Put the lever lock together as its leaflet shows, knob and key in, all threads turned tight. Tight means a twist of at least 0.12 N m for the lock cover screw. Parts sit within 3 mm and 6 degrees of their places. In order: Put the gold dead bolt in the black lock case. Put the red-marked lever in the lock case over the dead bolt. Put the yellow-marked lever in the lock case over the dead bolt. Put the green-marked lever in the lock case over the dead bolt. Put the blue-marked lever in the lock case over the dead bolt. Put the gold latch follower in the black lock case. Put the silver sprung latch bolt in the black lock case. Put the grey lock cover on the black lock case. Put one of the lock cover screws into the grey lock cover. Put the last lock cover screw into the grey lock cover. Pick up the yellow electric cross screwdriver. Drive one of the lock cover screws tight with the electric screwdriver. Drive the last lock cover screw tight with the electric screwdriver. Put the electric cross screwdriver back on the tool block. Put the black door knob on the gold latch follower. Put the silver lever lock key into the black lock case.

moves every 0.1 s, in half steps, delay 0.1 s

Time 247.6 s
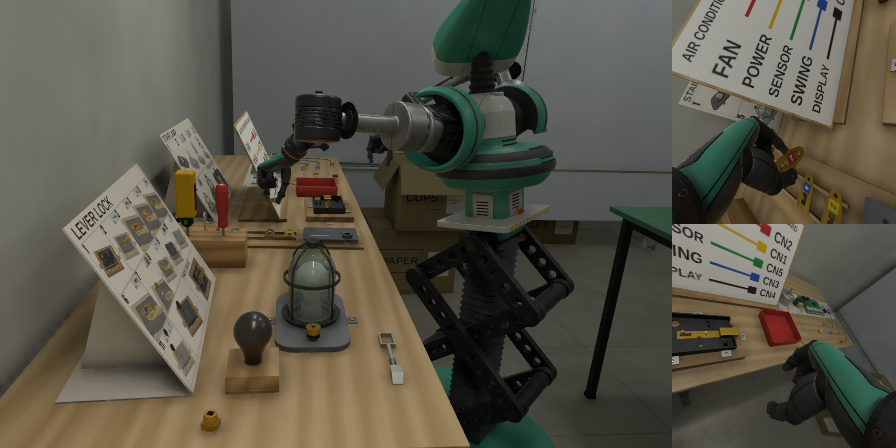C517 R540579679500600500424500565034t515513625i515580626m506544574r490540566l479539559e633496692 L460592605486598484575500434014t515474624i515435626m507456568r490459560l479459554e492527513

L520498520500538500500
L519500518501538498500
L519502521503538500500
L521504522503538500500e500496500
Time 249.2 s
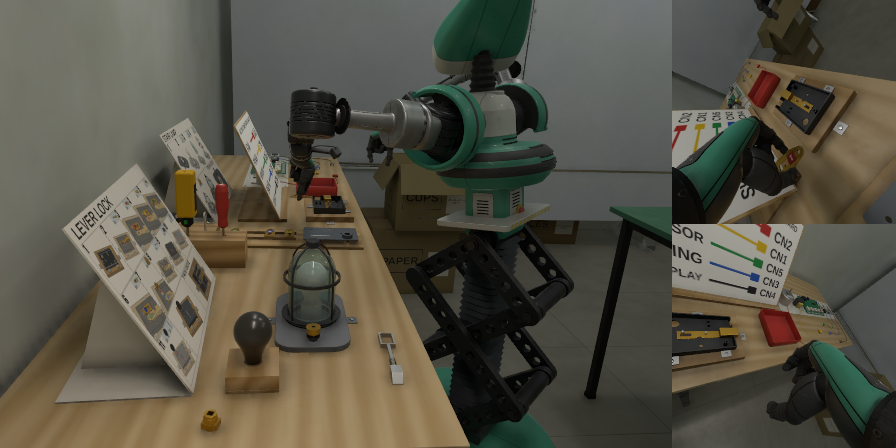C517 R540579679500600500424500565034t515513625i515580626m506544574r490540566l479539559e632495692 L478595627480598505475500403014t516474624i515435626m507456567r490459559l478459554e489526521

L523504523500538500500m500500499
L523506523501538498500
L523506526501538498500
L523506526500540500500
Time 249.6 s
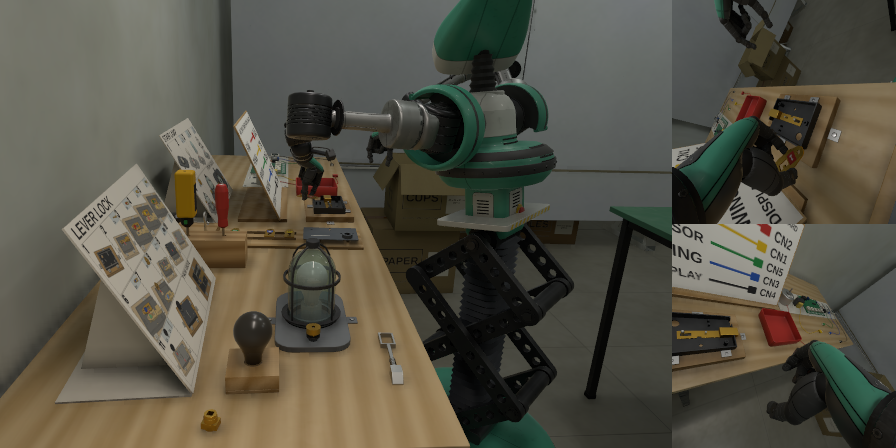C517 R540579679500600500424500565034t515513625i515580626m506544574r490540566l479539559e632496692 L484597633483598511446500416014t516474624i515435626m507456565r490458558l478459553e486529529

L523506526500540500500e491508543
L523506526500538500500
L521506525500538500500t500493499i501508498
L521504525500538500500i501507498
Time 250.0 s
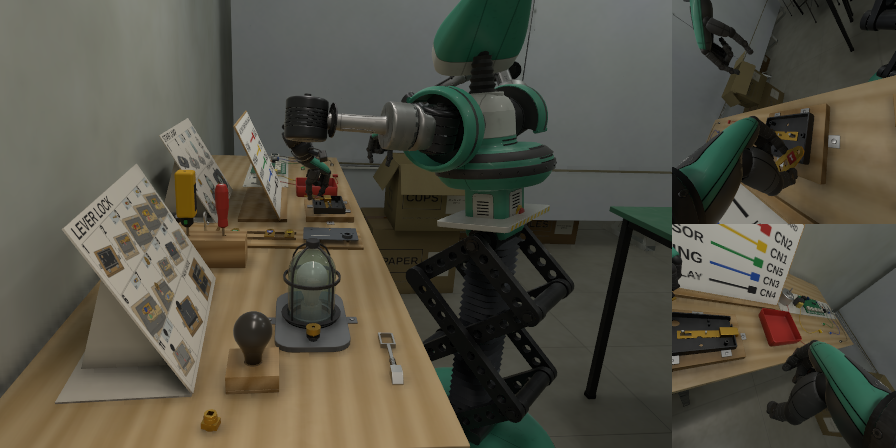C517 R540579679500600500424500565034t515513625i515580626m506544574r490540566l479539559e633496692 L489599639486598515425500434014t516474624i515435626m507456565r490458558l478459553e485531539

L524506525500538500500i501508498
L521506525500538500500i501507499
L520506524500538500500t501492498i501507498m500500501
L518504520500536500500r499500501e504506550
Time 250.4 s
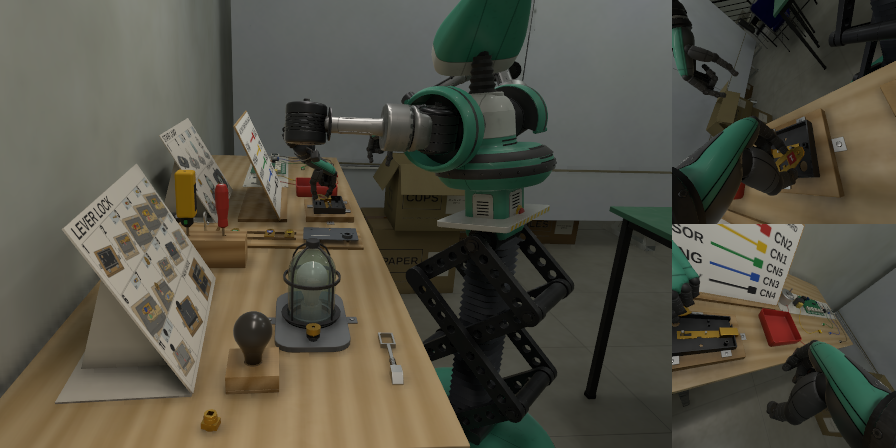C517 R540579679500600500424500565034t515513625i515580626m506544574r490540566l479539559e633496692 L493600644491598519409500458014t515474625i515435626m507456565r490458558l478459553e484535549

L514504515500536500500t501494499i501506499m500500502l501500501e506504546
L512504514500536500500i501506499r500500502e507506545
L514506518500532500500t500494499l501500501
L516514519500520500500m500500501l500500501
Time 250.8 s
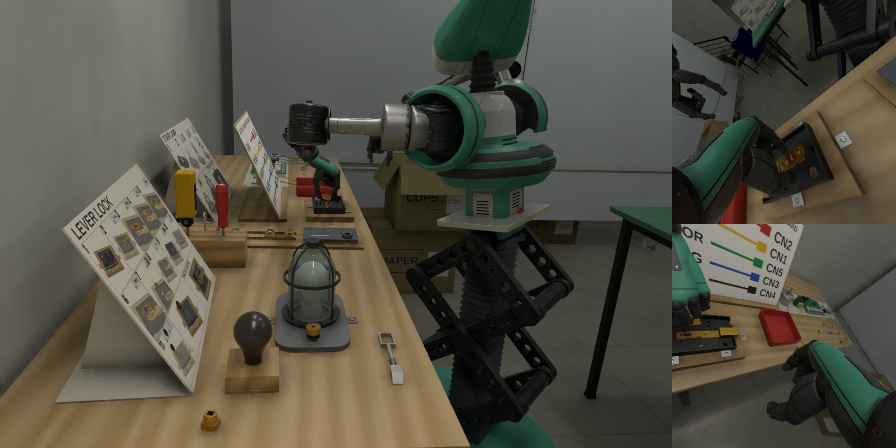C517 R540579679500600500424500565034t515513625i515580626m506544574r490540566l479539559e632496692 L497601648497598521401500484014t516474624i515434626m507456567r490458560l479459554e486536559

L516522519
L512518511
hold
L500500500
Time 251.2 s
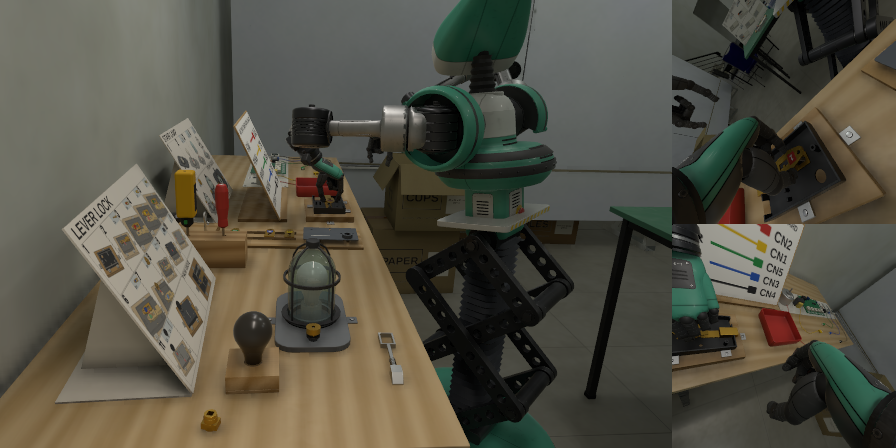C517 R540579679500600500424500565034t515513625i515580626m506544574r490540566l479539559e632496692 L499605651498598520401500490014t516474624i515434626m507456567r490458560l478459554e487538563

hold
hold
L499500504502502501500
L497500510503504502500
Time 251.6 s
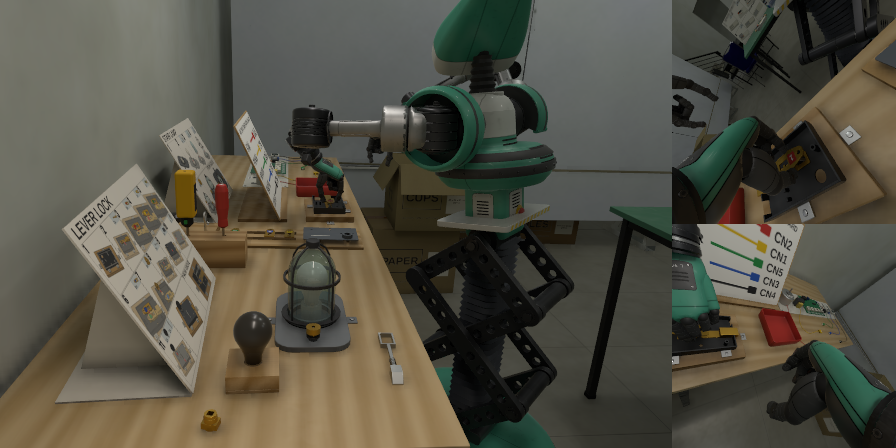C517 R540579679500600500424500565034t515513625i515580626m506544574r490540566l479539559e632496692 L499605651498598521401500490014t516474624i515434626m507456567r490458560l478459554e487538563

L496502512503504502500
L496504512502504501500
hold
hold
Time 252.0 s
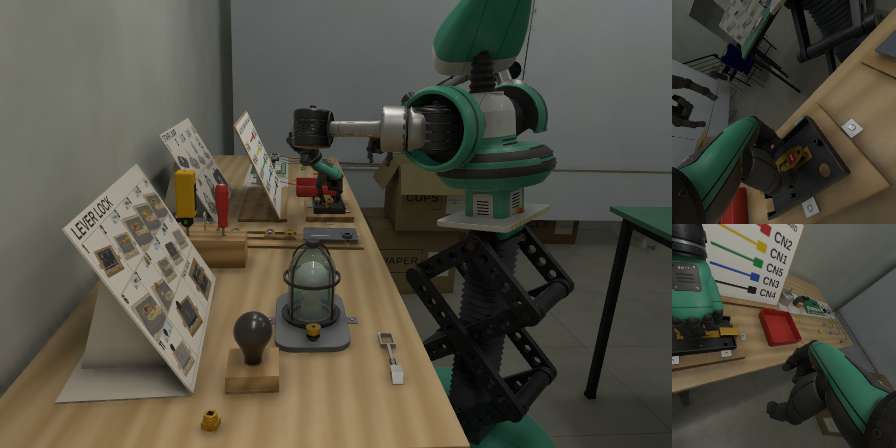C517 R540579679500600500424500565034t515513625i515580626m506544574r490540566l479539559e632496692 L499605654497597522400499493014t516474624i515434626m507456567r490458560l478459554e487539565

hold
hold
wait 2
L500500500501498498500
L500502500
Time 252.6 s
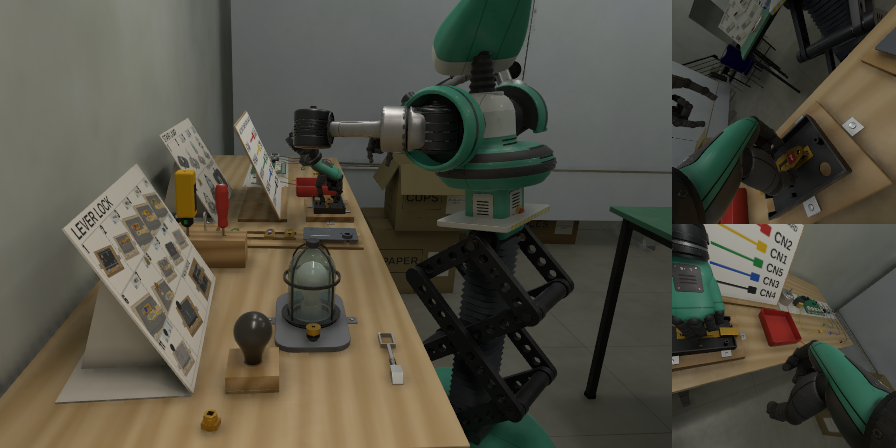C517 R540579679500600500424500565034t515513625i515580626m506544574r490540566l479539559e632496692 L498605654498597523400499492014t516474624i515434626m507456567r490458560l478459554e487539565

L500506500
L500508500
L500510500
L500510500
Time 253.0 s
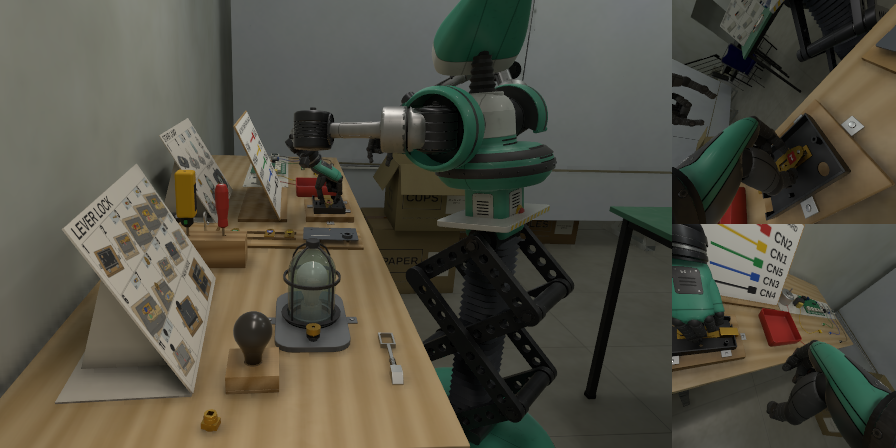C517 R540579679500600500424500565034t515513625i515580626m506544574r490540566l479539559e632496692 L498607654498597523400500492014t516474624i515434626m507456567r490458560l478459554e487540565

L500508500
L501504498
L501502498
hold
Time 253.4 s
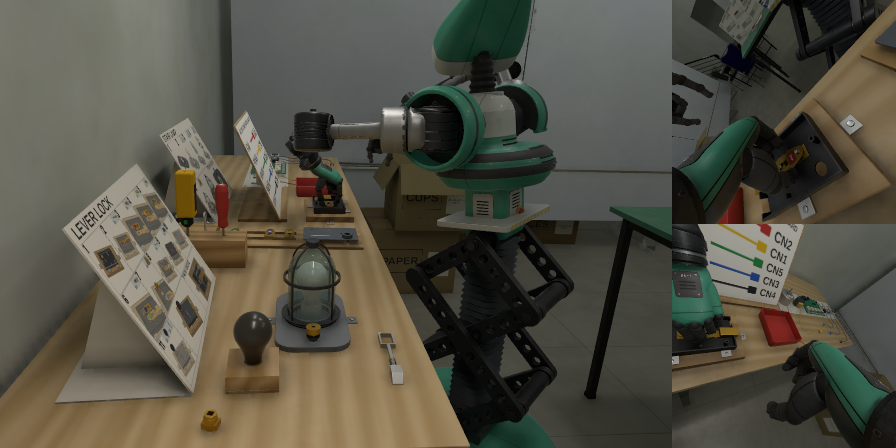C517 R540579679500600500424500565034t515513625i515580626m506544574r490540566l479539559e632496692 L499608654498597523400500492014t516474624i515434626m507456567r490458560l478459554e488541566

hold
R505500523500490500500
R510500549500480500500
R514500566500474500500
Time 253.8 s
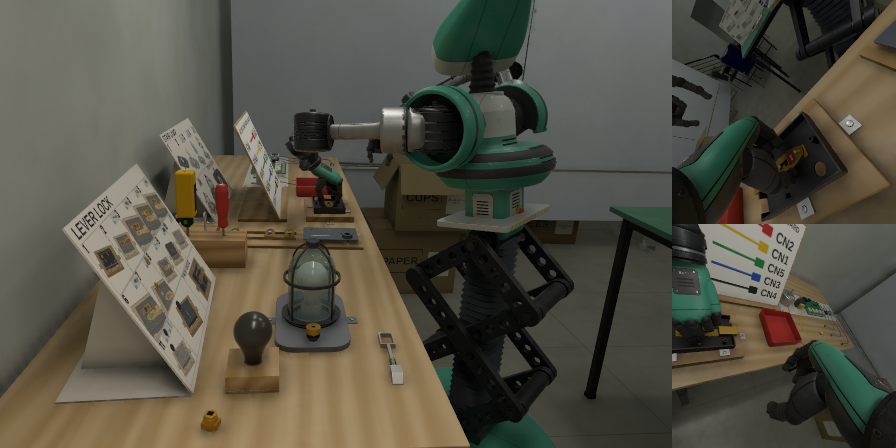C517 R540579682500600500421500561034t515513625i515580626m506544574r490540566l479539559e634497692 L498609654498597523400500492014t516474624i515434626m507456567r490458560l478459554e488541566

R515500575500470500500
R513500578500468500500
R513500578502468501500
R516502578502468501500
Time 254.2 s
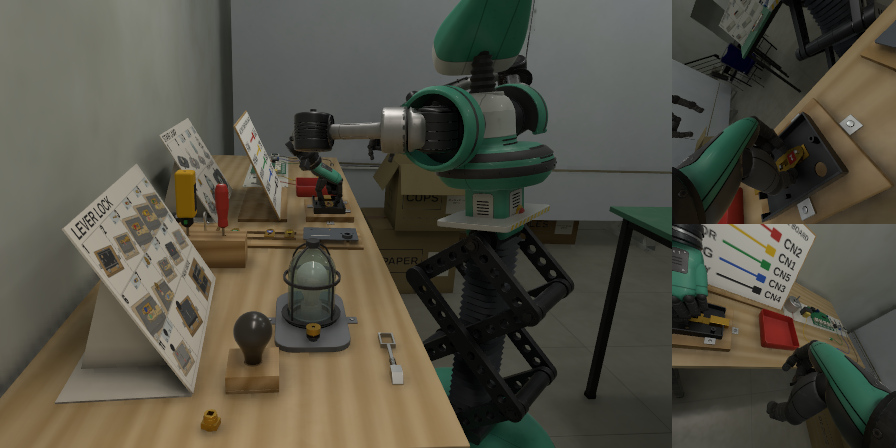C517 R542579698500600500409500542034t515513625i515580626m506544574r490540566l479539559e645504694 L499609654498597523400500492014t516474624i515434626m507456567r490458560l478459554e488541566

R515502575501470498500
R514500566501474498500
R510500554502478501500
R506500529502486501500
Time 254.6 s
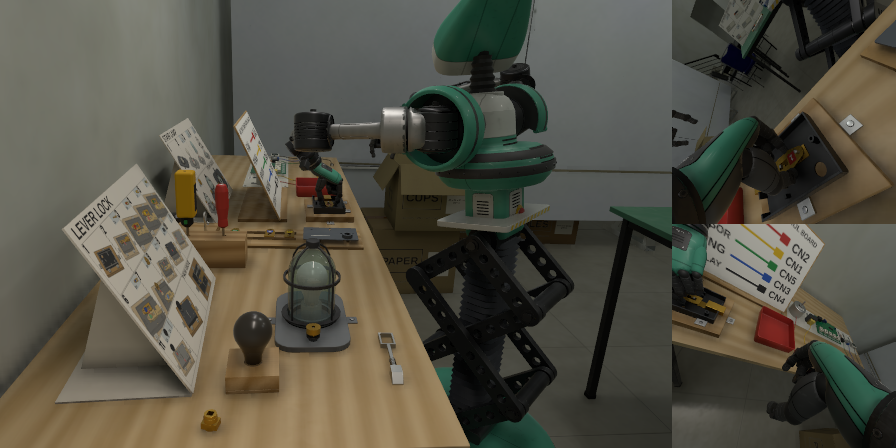C517 R545579713500600500403500523034t515513625i515580626m506544574r490540566l479539559e650510695 L499609654498597523400500492014t516474624i515434626m507456567r490458560l478459554e488541566

R503500510
hold
hold
hold
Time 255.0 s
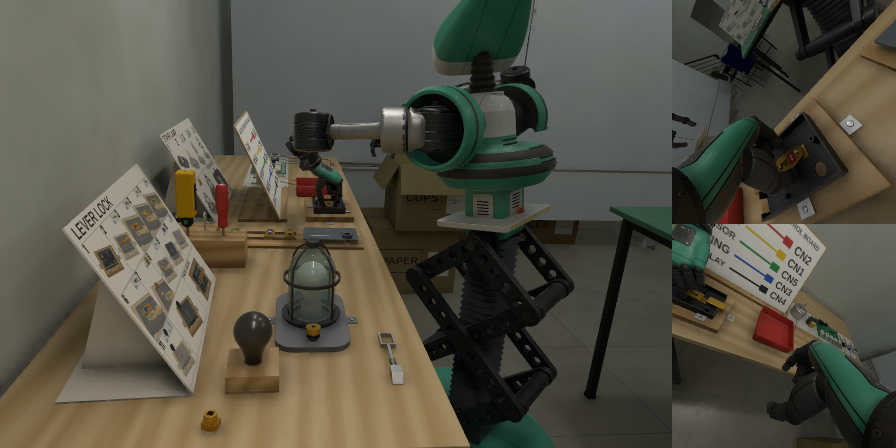C517 R545579716500600500402500519034t515513625i515580626m506544574r490540566l479539559e650512696 L498609654498597523400500492014t516474624i515434626m507456567r490458560l478459554e488541566

hold
hold
R500500497
hold
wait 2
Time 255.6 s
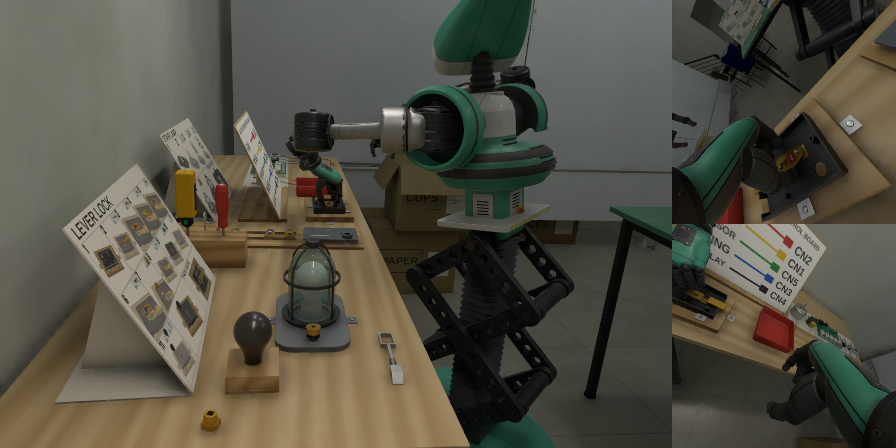C517 R545580715500600500402500519034t515513625i515580626m506544574r490540566l479539559e650512696 L499609654498597523400500492014t516474624i515434626m507456567r490458560l478459554e488541566

Lt500497499i500503499
Lt501500500i500501500
Lt500501500i500499500
Lt500502500i500498500
Lt500502500i500498500
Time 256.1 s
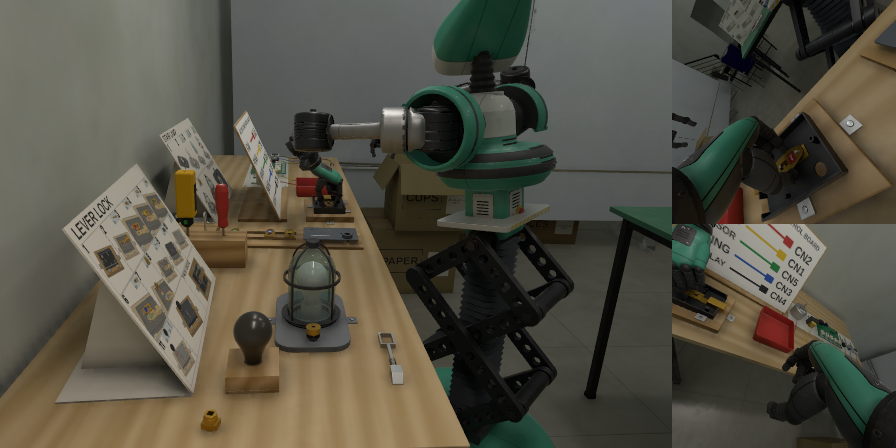C517 R545580715500600500402500519034t515513625i515580626m506544574r490540566l479539559e650512696 L499609654498597523400500492016t516475625i515433626m507456567r490458560l478459554e488541566

Lt500503500i500497500
Li500495500m500500502r500500502l500500502
Lt499500500i500497499m500501504l501502503
Li500499499m499501505
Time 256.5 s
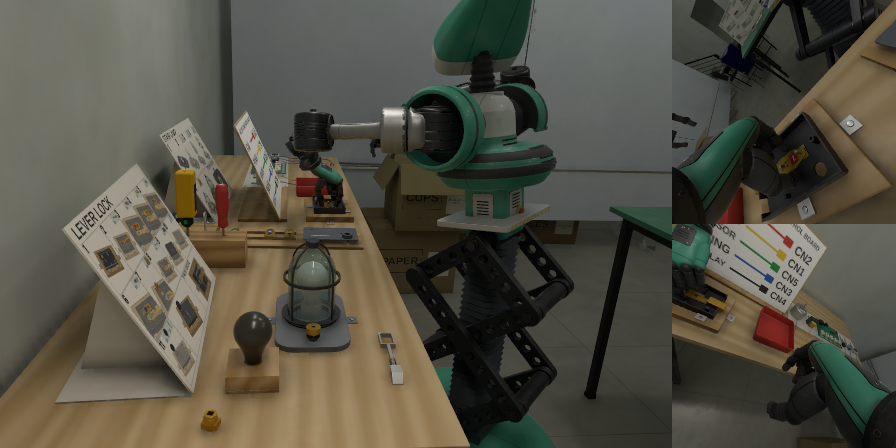C517 R545580715500600500402500519034t515513625i515580626m506544574r490540566l479539559e650512696 L499609654498597523400500492021t516478624i515429626m507456569r490458561l478460556e488541566

Li500501499m499500504r500500502l500501503
L498486496i500501500l500500502
L495462487m500500502r500500502e493476485
L484456464497500500500e489470467
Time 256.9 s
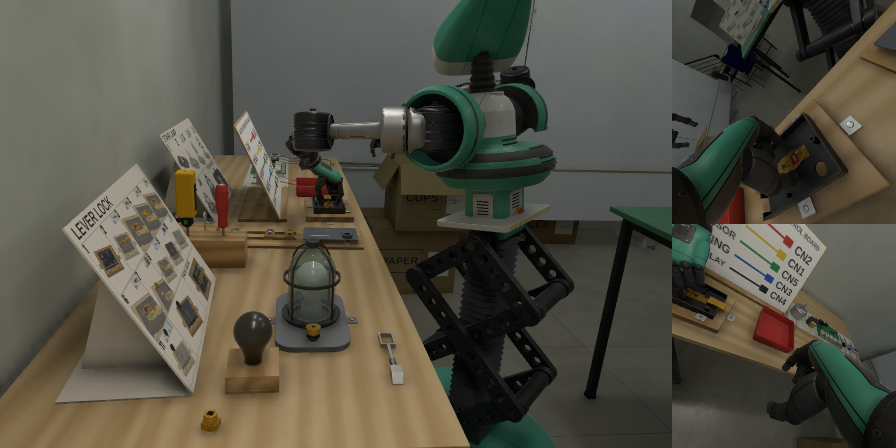C517 R545580715500600500402500519034t515513625i515580626m506544574r490540566l479539559e650512696 L498607654498597523400500492020t515477624i515429625m506456573r490458564l479461559e487541565

L470472432493502500500r500501501l500500501e487478446
L461490410490502497500e488488435
L458498401488502499500r500501501e490492431
L456502400488502499500r500501501e494494432
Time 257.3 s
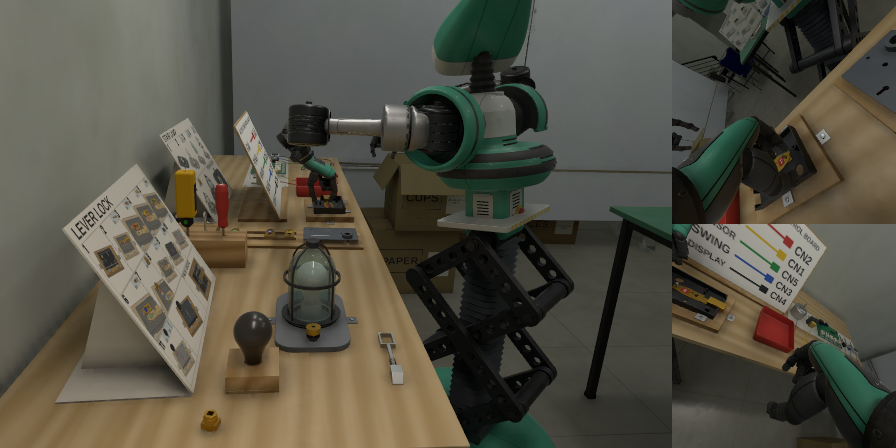C517 R545580715500600500402500519034t515513625i515580626m506544574r490540566l479539559e650512696 L492602638499598518400500493019t515477624i515429626m506457574r490459565l478461560e485536555

L458504401488502499500e498494434
L458502401488500499500e501494437
L458504401488502499500e503498441
L455502401488502499500e506498443
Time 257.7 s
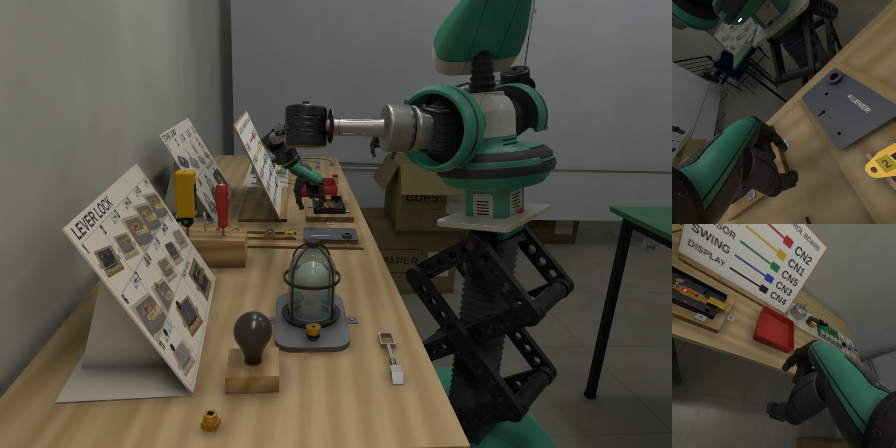C517 R545580715500600500402500519034t515513625i515580626m506544574r490540566l479539559e650512696 L483602617499599511400500494019t515477624i515429626m506457574r490460566l478461560e484534540

R500500500 L457504403488502499500e507496449
L460504408488502499500
L465510418488502499500
L474518440490500500500
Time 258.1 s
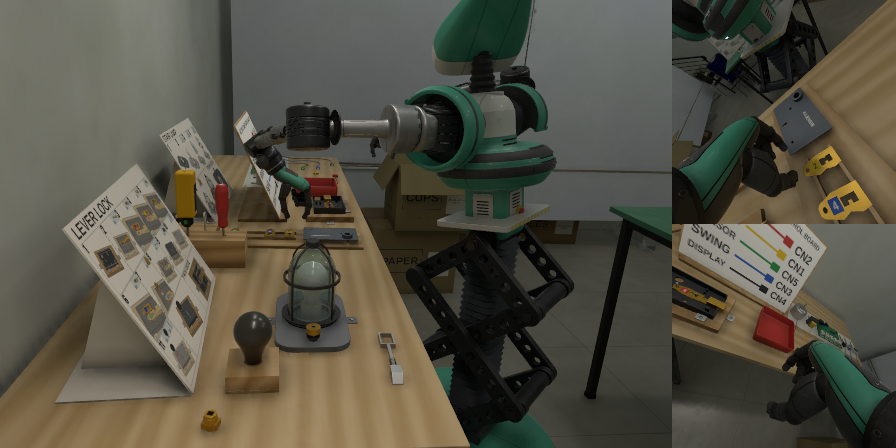C517 R545580715500600500402500519034t515513625i515580626m506544574r490540566l479539559e650512696 L475603597500600503400500495019t515477624i515429626m506457574r490460566l478461560e486534528

L486528465
L493526485
hold
L500502500
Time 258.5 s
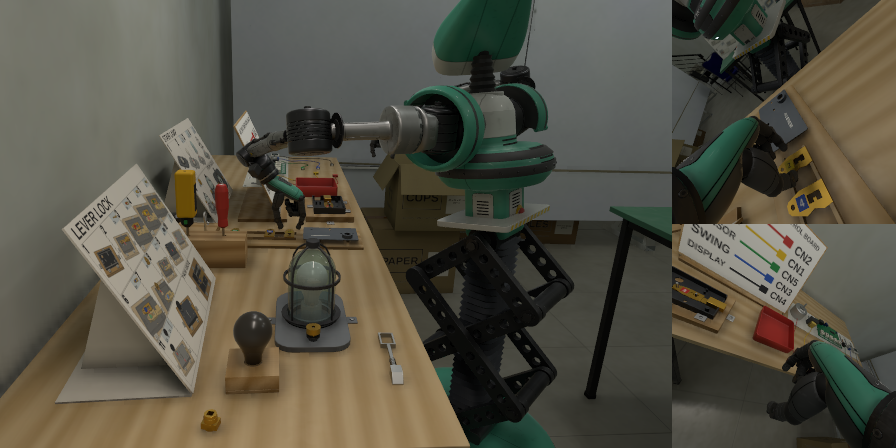C517 R545580715500600500402500519034t515513625i515580626m506544574r490540566l479539559e650512696 L472608590500600500400500495019t515477624i515429626m506457574r490460566l478461560e487536525

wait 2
L500502500
L500506497500502500500
L500510497
L500510497500502500500
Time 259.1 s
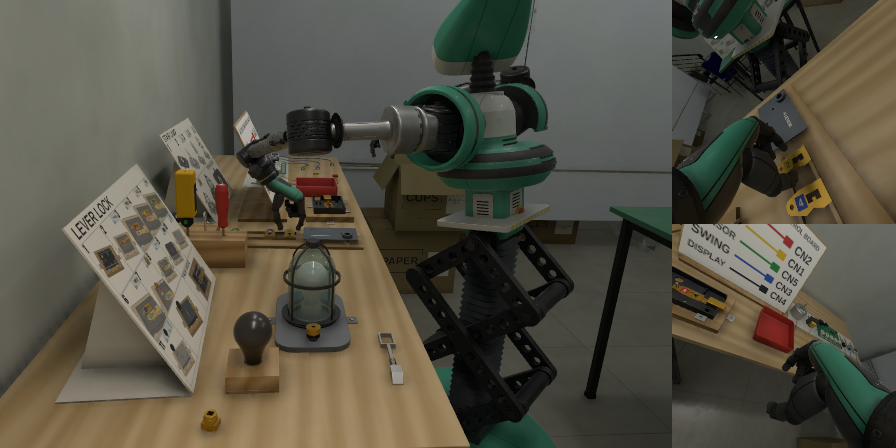C517 R545580715500600500402500519034t515513625i515580626m506544574r490540566l479539559e650512696 L472609589500600500400500496019t515477624i515429626m506457574r490460566l478461560e487536525

L500510497
L498510499
L500510500
L500510500
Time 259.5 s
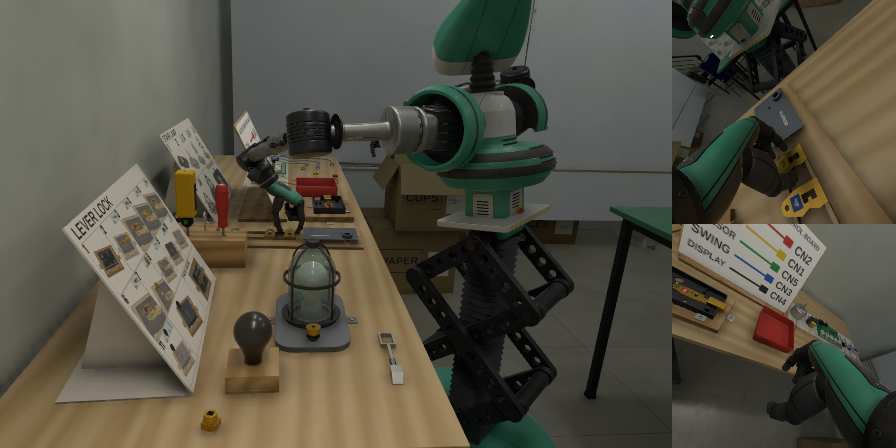C517 R545580715500600500402500519034t515513625i515580626m506544574r490540566l479539559e650512696 L471611589500600500400500496019t515477624i515429626m506457574r490460566l478461560e487537526

L500510500
L500510500
L500500500
hold
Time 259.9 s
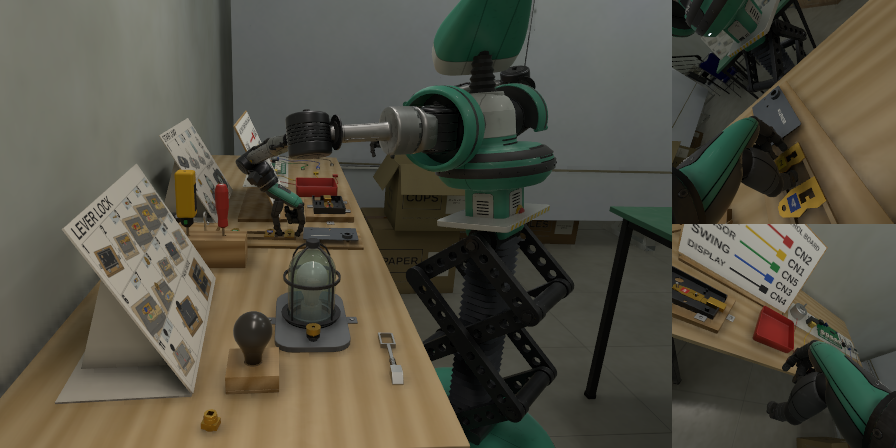C517 R545580715500600500402500519034t515513625i515580626m506544574r490540566l479539559e650512696 L471613589500600500400500496019t515477624i515429625m506457574r490460566l478461560e487537526

L500500500t500499500
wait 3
Lt500499500i500501500
Lt500495500i500505500
hold
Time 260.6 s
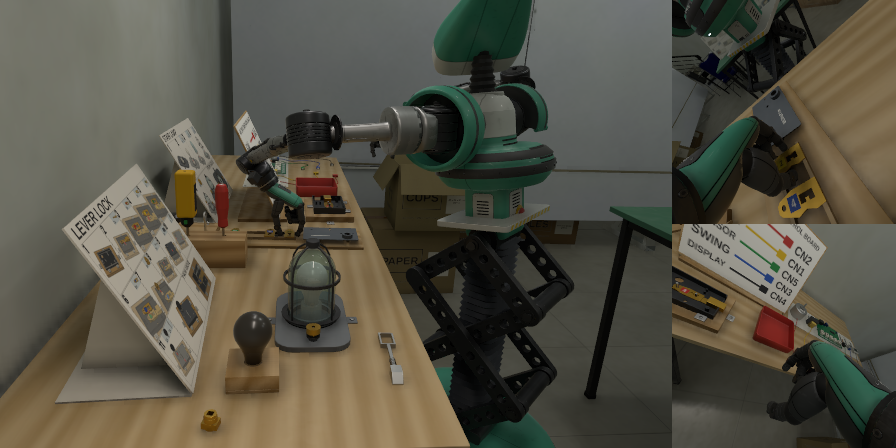C517 R545580715500600500402500519034t515513625i515580626m506544574r490540566l479539559e650512696 L471613589500600500400500496018t515476624i515429625m506457574r490460566l478461560e487537526

Lt500495500i500506500
Lt500495500i500506500
Lt500497499i500504499
Lt500493498i501508498m500500497r500500498l501500498
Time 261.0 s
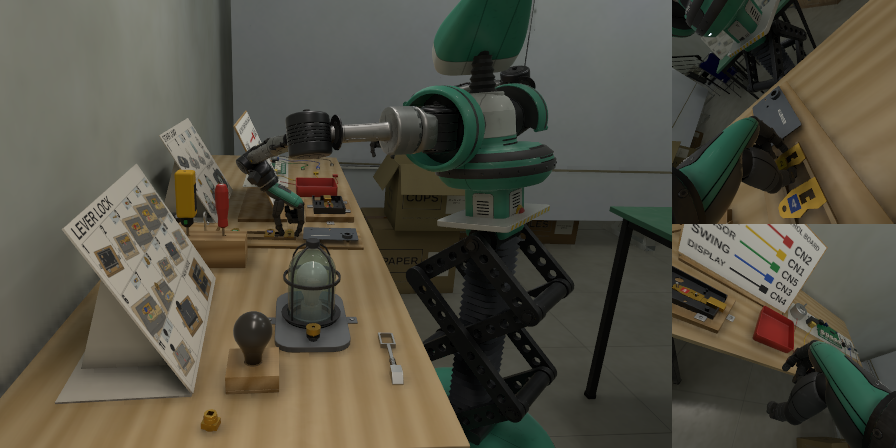C517 R545580715500600500402500519034t515513625i515580626m506544574r490540566l479539559e650512696 L471613589500600500400500496012t515472625i515433626m506457574r490460566l478461560e487537526

L501484506r500500497
L505458513t500492498i501509498m500500497l501500497
L509452519500492500500t501492498m500500497r500500497l501500497
L510470520500478500500t501494499i501506499m500500497r500500497
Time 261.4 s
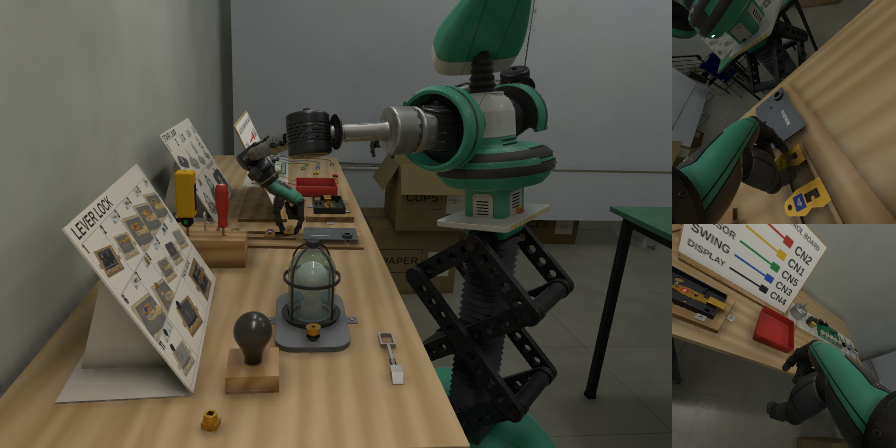C517 R545580715500600500402500519034t515513625i515580626m506544574r490540566l479539559e650512696 L472607591500600500400500496011t515471624i515434626m506457571r490460563l479461557e487536525

L509486519500466500500t501495499m500500497l500499498
L507494515500462500500i500505499r499499499
L507496517501462498500
L509496521501460498500
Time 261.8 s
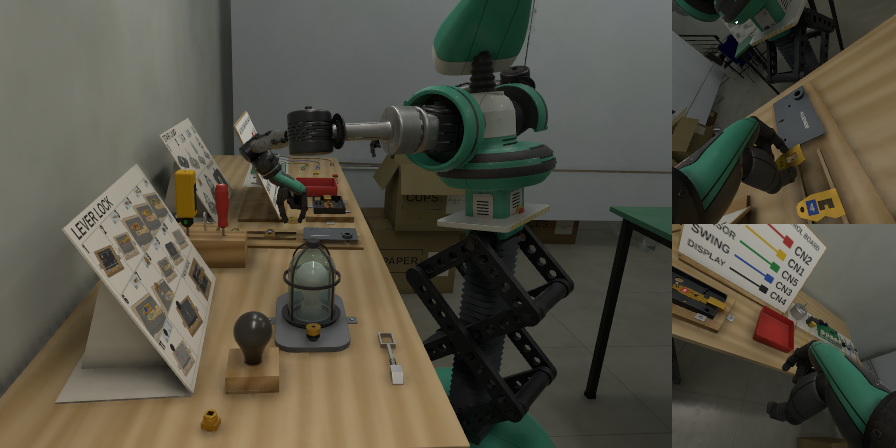C517 R545580715500600500402500519034t515513625i515580626m506544574r490540566l479539559e650512696 L474605595500600500403499475012t515472624i516434626m506457568r490460560l479460555e488536523

L511494525500460500500e507492480
L513494527502462501500
L512494528502462501500
L512494528500460500500
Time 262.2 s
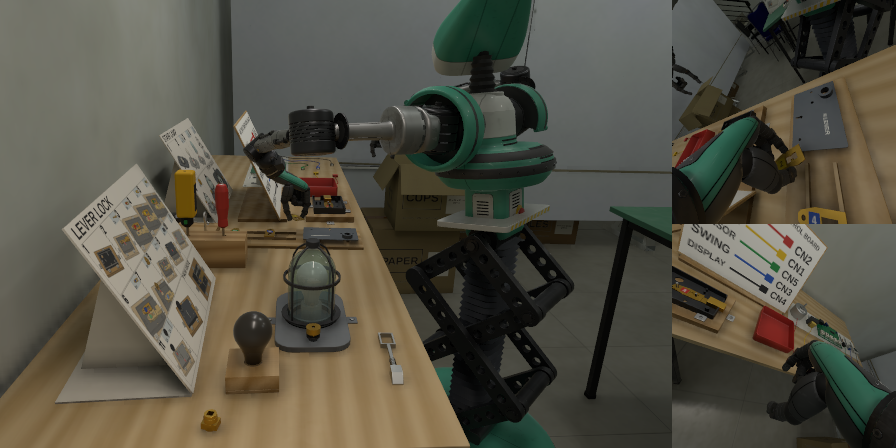C517 R545580716500600500402500519034t515513625i515580626m506544574r490540566l479539559e650512696 L476604601500600500416500446012t515472624i515434626m506457568r490459560l479460555e489535518

L511494525500460500500
L513494527502462501500
L513496527502462501500
L512496528500462500500
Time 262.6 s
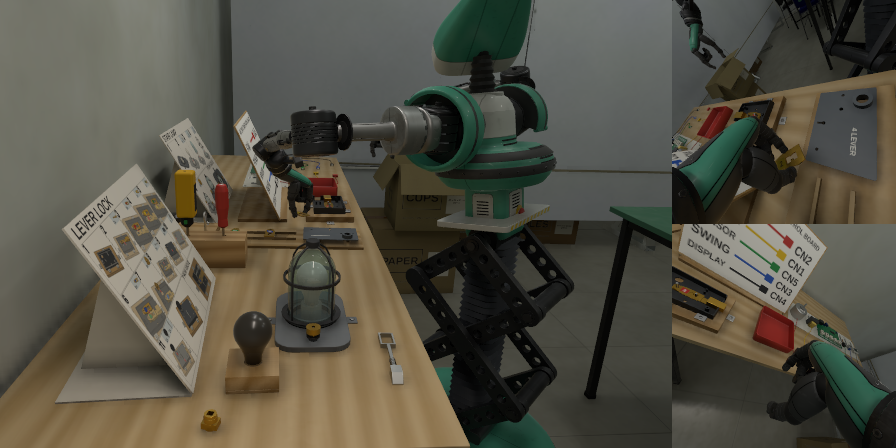C517 R545580715500600500402500519034t515513625i515580626m506544574r490540566l479539559e650512696 L478603606500600500433500426012t515472624i515434626m506457568r490459560l479460555e490535516

L512496528500462500500
L512494528502460501500e504490491
L513494527502460501500
L513492527500462500500
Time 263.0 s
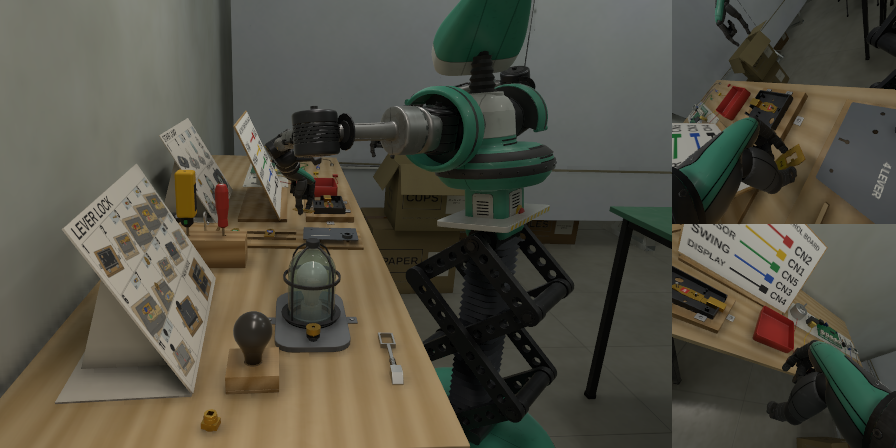C517 R545580715500600500402500519034t515513625i515580626m506544574r490540566l479539559e650512696 L480602612500600500457500410012t515472624i515434626m506457568r490459560l479460555e491534514

L513496527500462500500
L512496528502460501500
L512494528502460501500
L513494527500462500500
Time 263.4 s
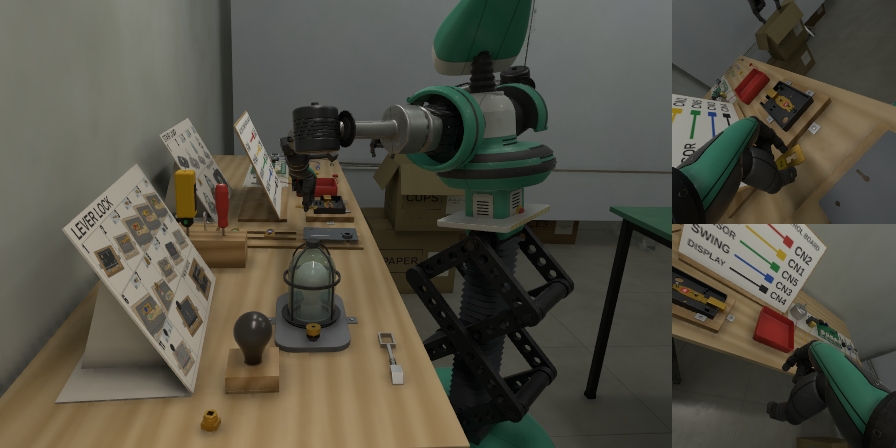C517 R545580715500600500402500519034t515513625i515580626m506544574r490540566l479539559e650512696 L483601618499600500488500401012t515472624i515434626m506457568r490459560l479460555e491532514

L513494527500462500500
L512494528500460500500e491486523
L512494528500460500500
L512494528500460500500
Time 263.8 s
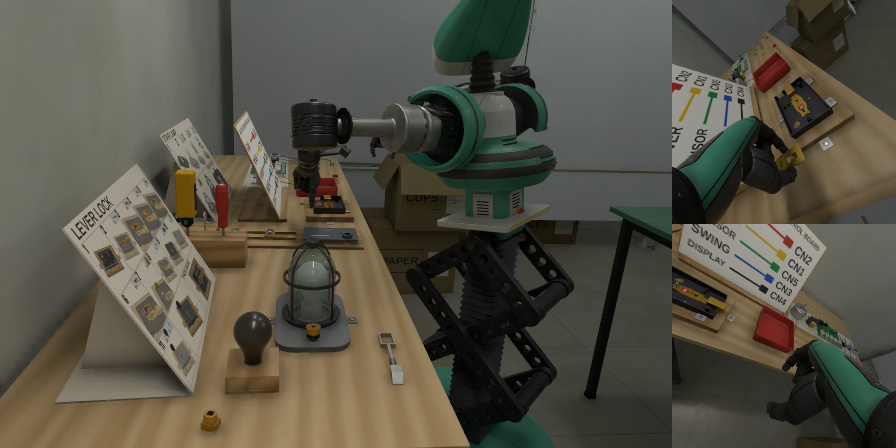C517 R545580715500600500402500519034t515513625i515580626m506544574r490540566l479539559e650512696 L486600624500600500516500401012t515472624i515434626m506457568r490459560l479460555e489530519

L512494528500460500500
L513496527500460500500
L511496525500460500500
L511496525500460500500
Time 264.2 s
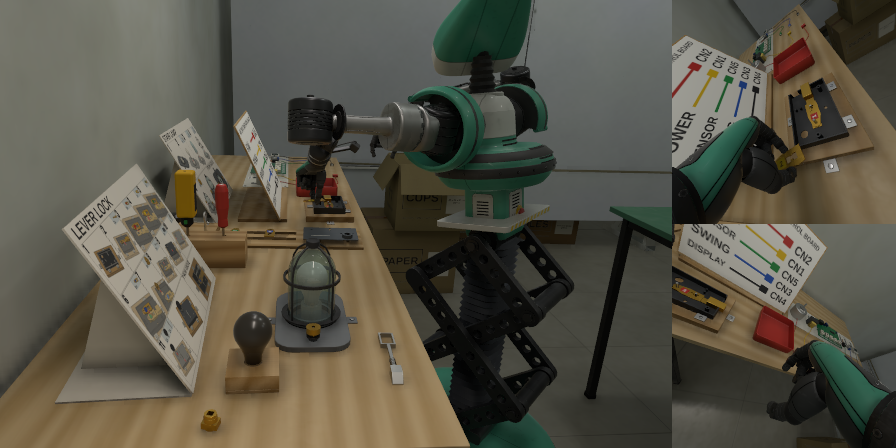C517 R545580715500600500402500519034t515513625i515580626m506544574r490540566l479539559e650512696 L488599630500600500544500410012t515472624i515434626m506457568r490459560l479460555e487530527

L510496524502460501500
L509498521500460500500
L511496523499462502500t499495499i501506499
L511498525499462502500e497492566
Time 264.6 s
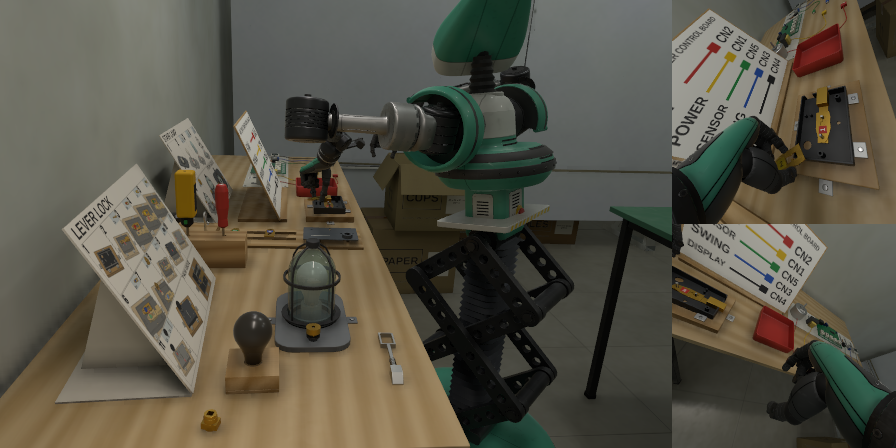C517 R545580715500600500402500519034t515513625i515580626m506544574r490540566l479539559e650512696 L490598635500600500565500424012t515472624i515434626m506457568r490459560l479460555e485530534

L512500531500460500500
L514500535500460500500
L516504533500462500500
L514504532499462502500
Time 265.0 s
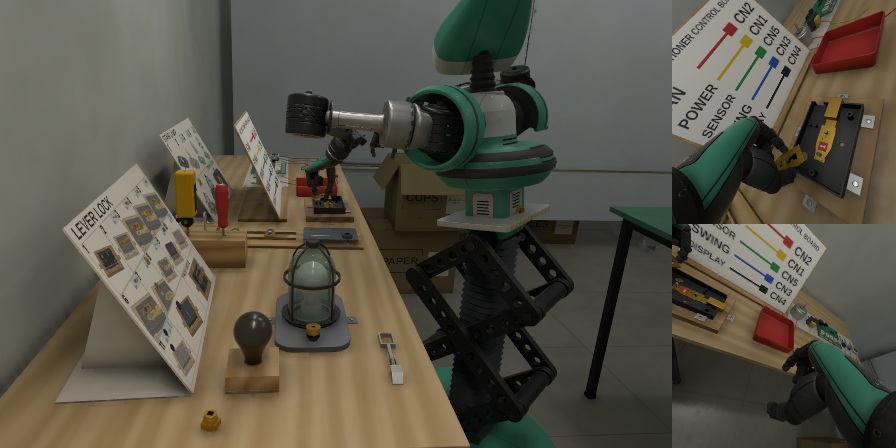C517 R545580715500600500402500519034t515513625i515580626m506544574r490540566l479539559e650511696 L492598641500600500584500446012t514472624i515434626m506457568r490459560l479460555e485530549

L513504529499462502500
L513504527500462500500e516504568
L511504525500460500500t502495499
L510504524500460500500
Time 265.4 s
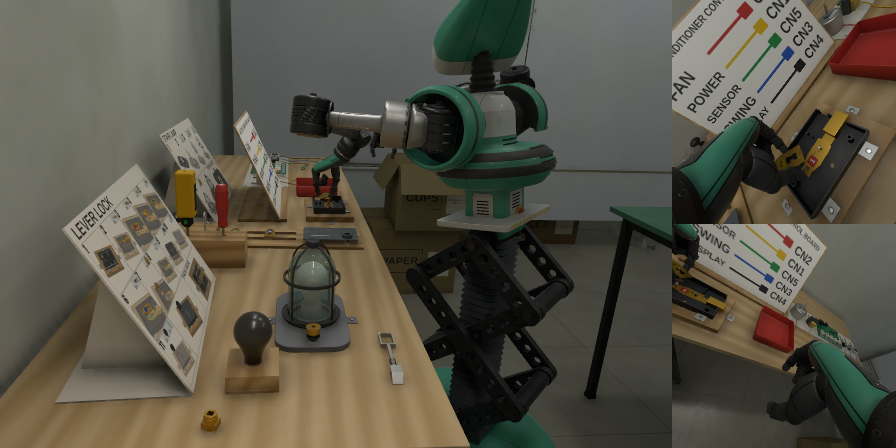C517 R545580716500600500402500519034t515513625i515580626m506544574r490540566l479539559e650512696 L495599647500600500596500472012t514472624i515434626m506457568r490459560l479460555e487531563

L510504520500462500500
L507506517499462502500
L507512517499472502500
L507524517
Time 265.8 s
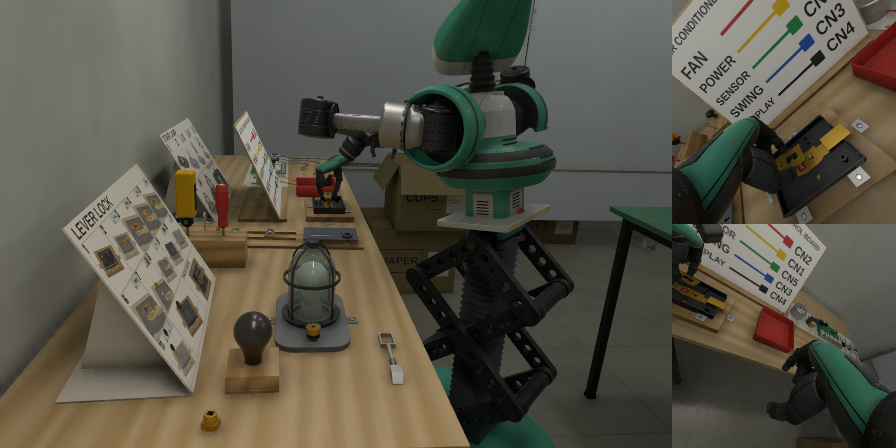C517 R545580715500600500402500519034t515513625i515580626m506544574r490540566l479539559e650512696 L497601653500600500600500504012t515472625i515434626m506457568r490459560l479460555e492535577

L506524512500498500500
hold
hold
hold
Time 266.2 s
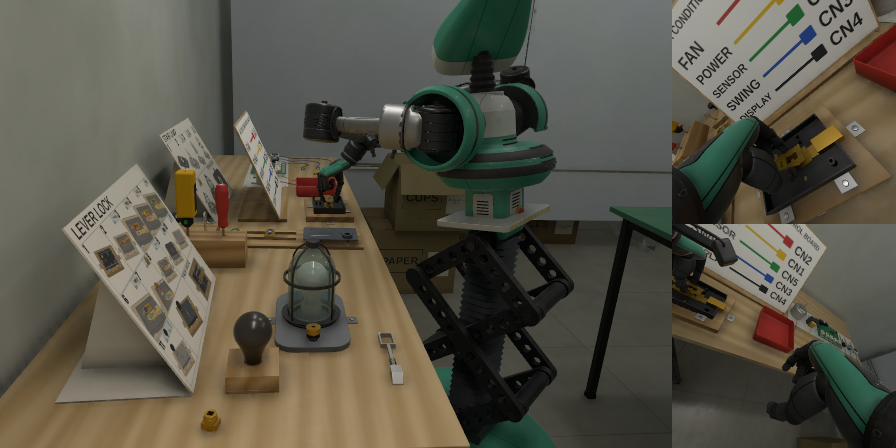C517 R545580716500600500402500519034t515513625i515580626m506544574r490540566l479539559e650512696 L498605655500600499600500507012t515472625i515434626m506457568r490459560l479460555e493537579

hold
L500504503499494502500
L499508504496488502500e512500521
L499506504496490502500
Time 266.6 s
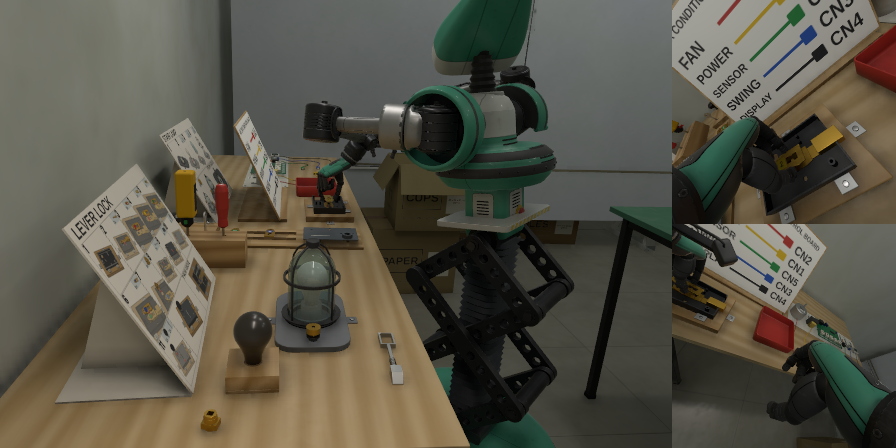C517 R545580715500600500402500519034t515513625i515580626m506544574r490540566l479539559e650512696 L498605655500600499600500508012t515472625i515434626m506457568r490459560l479460555e493537580

hold
hold
hold
hold
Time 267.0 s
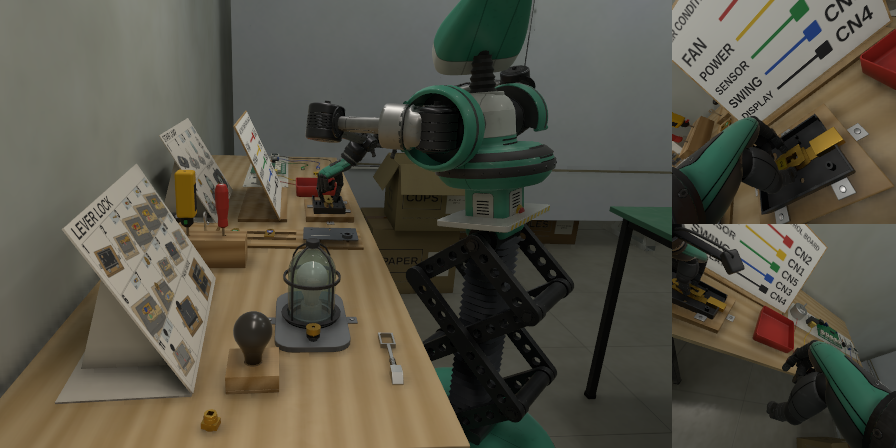C517 R545580715500600500402500519034t515513625i515580626m506544574r490540566l479539559e650512696 L498606655499600498599501513012t515472625i515434626m506457568r490459560l479460555e494537582

L503498500503502500500
L503500500
L501504498501502498500
L501510498
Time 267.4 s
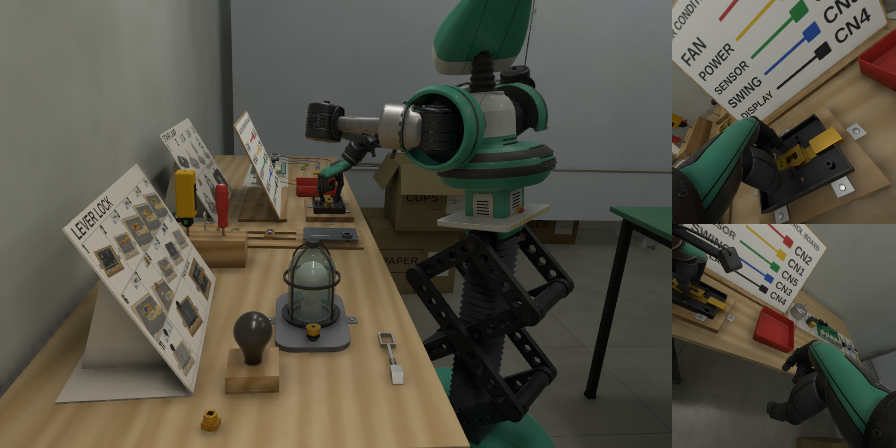C517 R545580716500600500402500519034t515513625i515580626m506544574r490540566l479539559e650512696 L498606655499600499599501512012t515472625i515434626m506457568r490459560l479460555e494537581

L500510500
L500508500
L500508500
L501508498
